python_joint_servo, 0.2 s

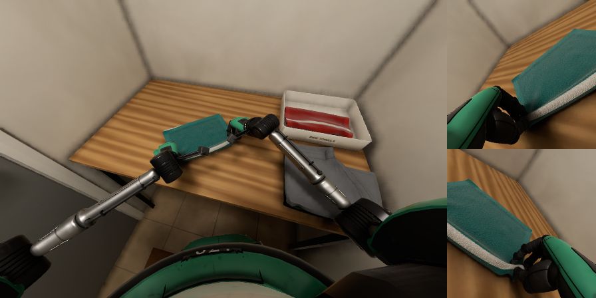R joints 21 28 -30 106 21 -61 15, 518 -126 42, 15 6 -99, 92 35 16, 0, tips 19 46 122, 32 57 125, 4 57 124, -12 52 121, -28 54 109. L joints 26 38 -55 122 -6 -90 77, 429 115 41, 15 6 -99, -94 -31 -16, 0, tips 18 -45 122, 22 -60 127, 5 -55 125, -13 -49 121, -28 -52 109. Torso joints 281. Base. Head -7 49. Camera 101 -31 529, 59 -7 -80, -12 -99 -1
right.servo_j([0.369, 0.483, -0.519, 1.857, 0.374, -1.067, 0.266])
right.gripper.move(0.000)
right.move_thumb(0.019, 0.046, 0.122)
right.move_index(0.032, 0.057, 0.125)
right.move_middle(0.004, 0.057, 0.124)
right.move_ring(-0.012, 0.052, 0.121)
right.move_little(-0.028, 0.054, 0.109)
left.servo_j([0.449, 0.665, -0.955, 2.131, -0.099, -1.572, 1.338])
left.gripper.move(0.000)
left.move_thumb(0.018, -0.045, 0.122)
left.move_index(0.022, -0.060, 0.127)
left.move_middle(0.005, -0.055, 0.125)
left.move_ring(-0.013, -0.049, 0.121)
left.move_little(-0.028, -0.052, 0.109)
torso.move(0.281)
base.move(0.000, 0.000, 0.000)
head.move(-0.119, 0.852)

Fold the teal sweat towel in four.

right.servo_j([0.346, 0.495, -0.517, 1.867, 0.375, -1.064, 0.267])
right.move_thumb(0.021, 0.077, 0.102)
right.move_index(0.019, 0.037, 0.116)
right.move_middle(0.005, 0.047, 0.120)
left.servo_j([0.433, 0.663, -0.964, 2.134, -0.104, -1.572, 1.349])
left.move_thumb(0.021, -0.078, 0.102)
left.move_index(0.020, -0.032, 0.114)
left.move_middle(0.005, -0.045, 0.120)
